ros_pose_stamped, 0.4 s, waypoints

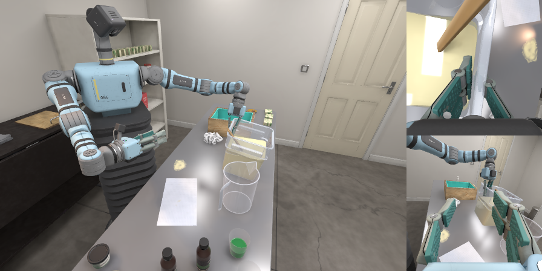R 450 98 336, -43 90 -4, 89 43 17, 60. L 360 505 215, 20 -30 -93, -59 -79 13, 7. Camera 1100 -39 699, -78 40 -49, 45 89 3
right_pose: {position: {x: 0.4501, y: 0.0979, z: 0.3356}, orientation: {x: -0.330, y: -0.641, z: -0.418, w: 0.552}}
right_gripper: {position: 0.0600}
left_pose: {position: {x: 0.3601, y: 0.5047, z: 0.2151}, orientation: {x: 0.936, y: -0.299, z: 0.143, w: 0.116}}
left_gripper: {position: 0.0068}

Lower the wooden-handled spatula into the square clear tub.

right_pose: {position: {x: 0.4507, y: 0.0996, z: 0.3351}, orientation: {x: -0.330, y: -0.641, z: -0.417, w: 0.553}}
left_pose: {position: {x: 0.3218, y: 0.5523, z: 0.2106}, orientation: {x: 0.880, y: -0.445, z: 0.105, w: 0.124}}
left_gripper: {position: 0.0000}
